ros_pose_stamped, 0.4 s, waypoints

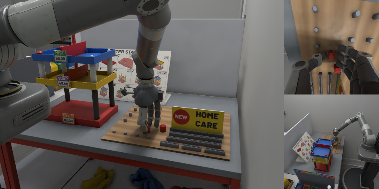R 507 -251 41, 8 1 -100, 100 -2 8, 35, tips 0 -30 176, 30 28 178, 0 28 178, -30 28 178. Base. Camera -369 -525 491, 90 30 -33, 31 -95 -1
pose: {position: {x: 0.5066, y: -0.2510, z: 0.0408}, orientation: {x: 0.712, y: 0.701, z: 0.030, w: 0.025}}
gripper: {position: 0.0347}
thumb: {thumb_x: 0.0000, thumb_y: -0.0303, thumb_z: 0.1761}
index: {index_x: 0.0303, index_y: 0.0280, index_z: 0.1784}
middle: {middle_x: 0.0000, middle_y: 0.0277, middle_z: 0.1783}
ring: {ring_x: -0.0303, ring_y: 0.0276, ring_z: 0.1784}
base: {forward: 0.0000, left: 0.0000, turn_left: 0.000}

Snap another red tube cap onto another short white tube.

pose: {position: {x: 0.5065, y: -0.2506, z: 0.0409}, orientation: {x: 0.712, y: 0.701, z: 0.030, w: 0.025}}
gripper: {position: 0.0239}
thumb: {thumb_x: 0.0000, thumb_y: -0.0253, thumb_z: 0.1761}
index: {index_x: 0.0303, index_y: 0.0220, index_z: 0.1784}
middle: {middle_x: 0.0000, middle_y: 0.0217, middle_z: 0.1783}
ring: {ring_x: -0.0303, ring_y: 0.0216, ring_z: 0.1784}
base: {forward: 0.0002, left: 0.0000, turn_left: 0.000}
